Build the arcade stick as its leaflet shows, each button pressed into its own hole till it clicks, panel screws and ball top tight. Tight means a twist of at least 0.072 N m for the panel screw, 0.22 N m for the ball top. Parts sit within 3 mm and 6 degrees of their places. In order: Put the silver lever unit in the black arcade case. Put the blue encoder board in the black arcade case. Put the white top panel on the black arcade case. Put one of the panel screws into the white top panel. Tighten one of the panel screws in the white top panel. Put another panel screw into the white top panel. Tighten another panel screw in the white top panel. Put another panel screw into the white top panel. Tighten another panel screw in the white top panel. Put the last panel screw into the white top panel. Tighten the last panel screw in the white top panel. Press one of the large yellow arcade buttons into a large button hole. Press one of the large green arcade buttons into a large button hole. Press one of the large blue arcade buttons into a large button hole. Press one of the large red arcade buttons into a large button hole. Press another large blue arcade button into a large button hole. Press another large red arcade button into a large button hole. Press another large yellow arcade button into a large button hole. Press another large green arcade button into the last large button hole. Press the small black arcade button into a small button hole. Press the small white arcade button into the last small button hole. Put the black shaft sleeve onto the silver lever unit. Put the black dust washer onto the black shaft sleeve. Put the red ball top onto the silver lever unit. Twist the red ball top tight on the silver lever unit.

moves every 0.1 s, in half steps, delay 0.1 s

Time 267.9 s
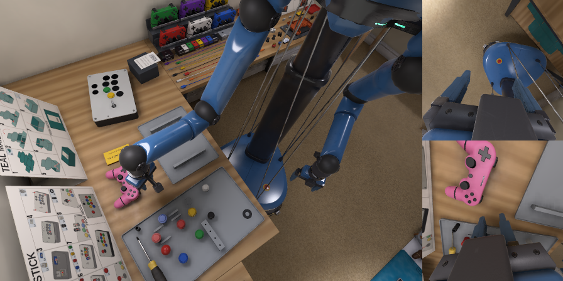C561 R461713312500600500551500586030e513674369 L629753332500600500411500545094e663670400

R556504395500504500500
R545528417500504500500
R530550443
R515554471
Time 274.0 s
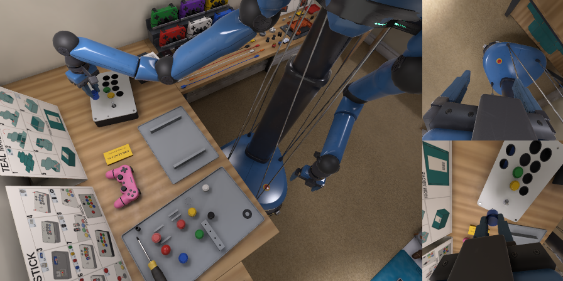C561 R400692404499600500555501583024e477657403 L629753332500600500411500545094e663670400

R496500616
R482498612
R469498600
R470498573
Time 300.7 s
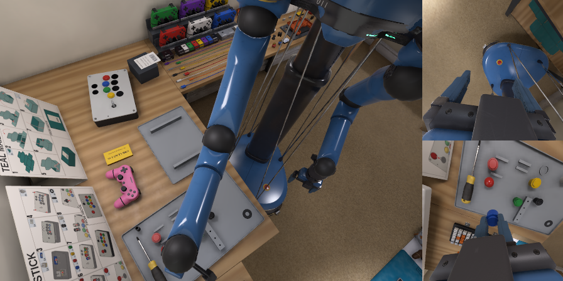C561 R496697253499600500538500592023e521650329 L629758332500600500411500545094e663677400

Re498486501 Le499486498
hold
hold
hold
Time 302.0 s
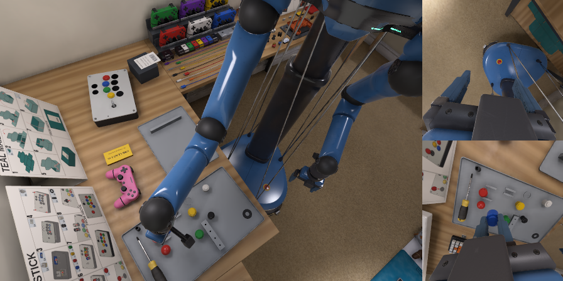C561 R480696275500600500538500592023e514661344 L629756332500600500411500545094e663673400

R403506571
R409506575500498500500
R412506579
R414506584
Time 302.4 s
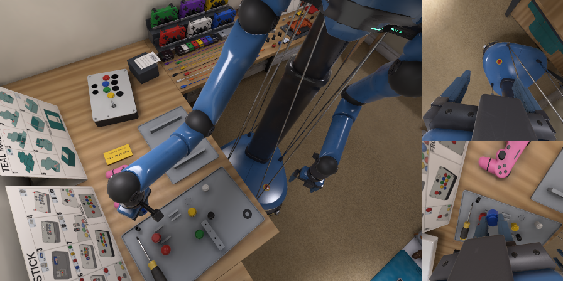C561 R459698291500600500538500593023e505663352 L629756331500600500411500545094e663673400

R416506587
R422506587
R428504592
R432504597
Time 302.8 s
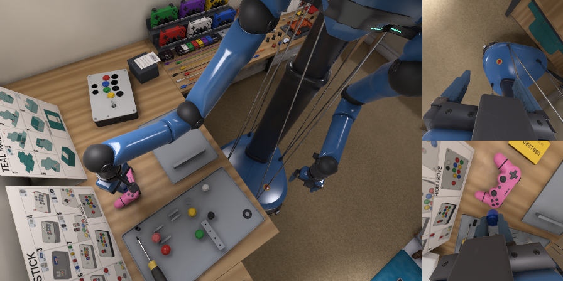C561 R441700310500600500537500593023e497664361 L629756332500600500411500545094e663673400

R436504601
R440504603
R446506606
R451506607501498502500
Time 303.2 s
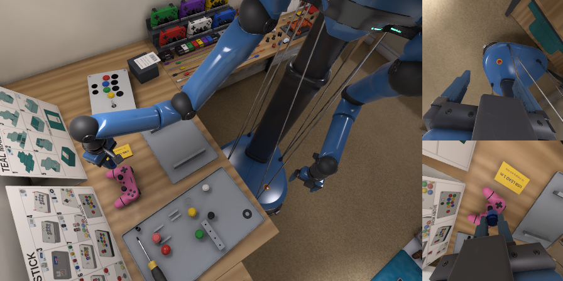C561 R426701332500600500537500593023e492666372 L629756332500600500411500545094e663673400

R457504610
R462504613
R468506614
R472506615
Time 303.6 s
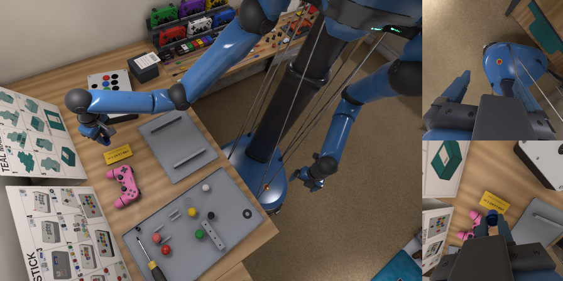C561 R416702357500600500537500593023e488667383 L629756332500600500411500545094e663673400

R478504616
R483504616
R492506617
R496506619500498500500
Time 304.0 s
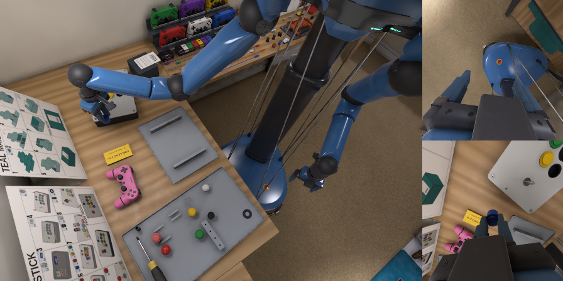C561 R411703382500600500537500593023e487668394 L629756332500600500411500545094e663673400

R503506618
R507506617
R509508616
R505514608
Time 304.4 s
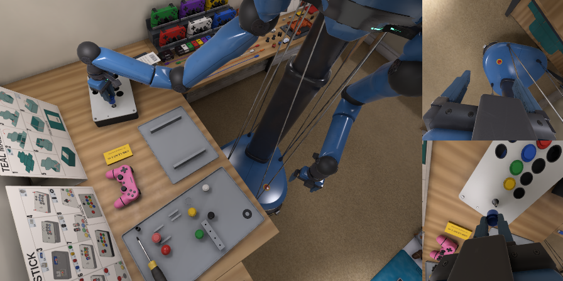C561 R411705409500600499536501593023e488670406 L629756332500600500411500545094e663673400

R503530578
R502544546
R501546520 L500500500
R500538506
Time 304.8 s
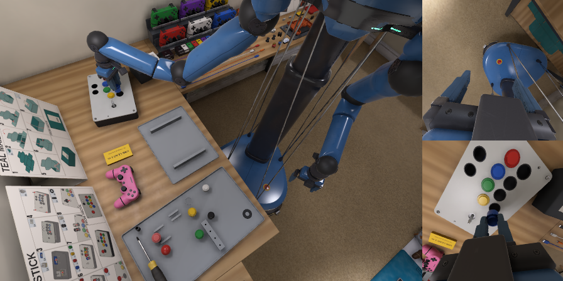C561 R412711427500600499536501593023e489670413 L629756332500600500411500545094e663673400

R500520500
hold
R500500500
hold
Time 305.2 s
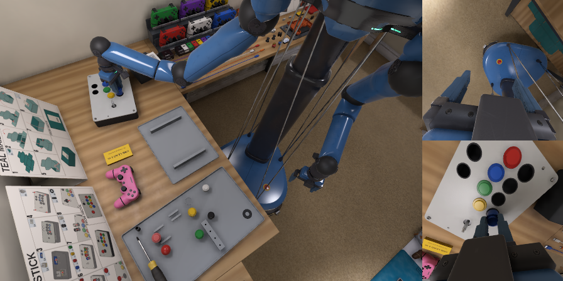C561 R412717427500600500536500593023e490671413 L629756332500600500411500545094e663673400

hold
hold
R500500497502500499500
R502504499
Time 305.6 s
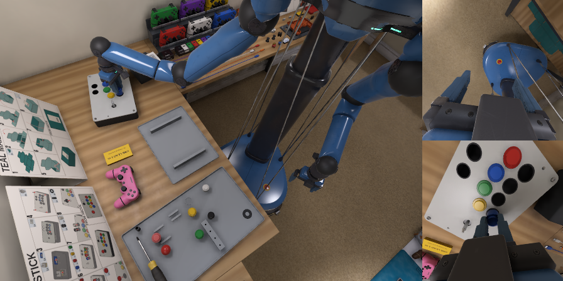C561 R412717427500600500536500593023e490671413 L629756332500600500411500545094e663673400

R500508500
R500518500
R500524500
R500528500
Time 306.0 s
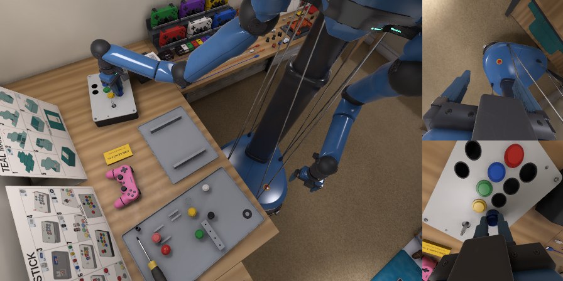C561 R412720427500600500536500593023e490671413 L629756332500600500411500545094e663673400

R500526500
R501520502
R500516500
R500516500
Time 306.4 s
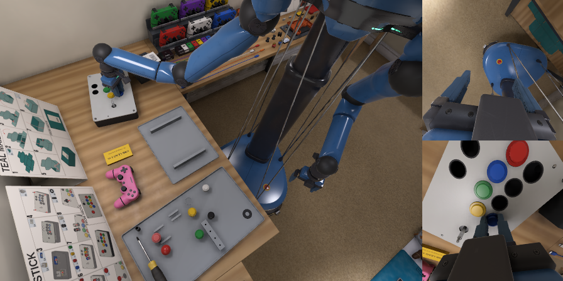C561 R412724427500600500536500593023e490671413 L629756332500600500411500545094e663673400

R500514500
R500504500
R502496499
R502492499
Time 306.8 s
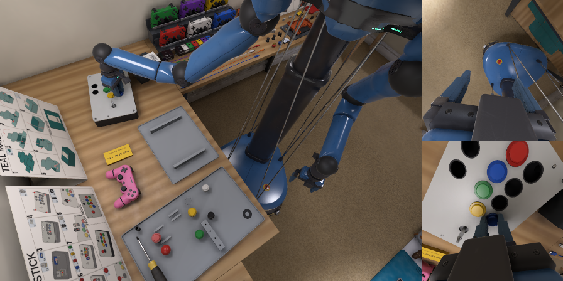C561 R412724427500600500536500593024e490671413 L629756332500600500411500545094e663673400

hold
hold
R500492500500500500510
R500492500500500500506
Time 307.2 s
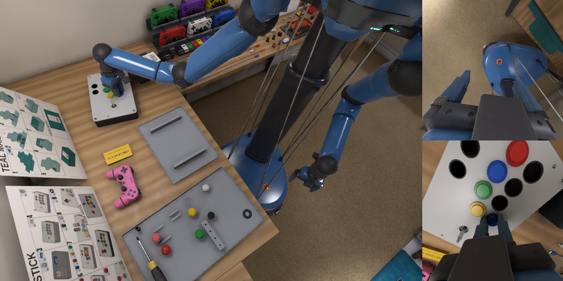C561 R412724427500600500536500593024e491671413 L629756332500600500411500545094e663673400

hold
hold
hold
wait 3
R504496499
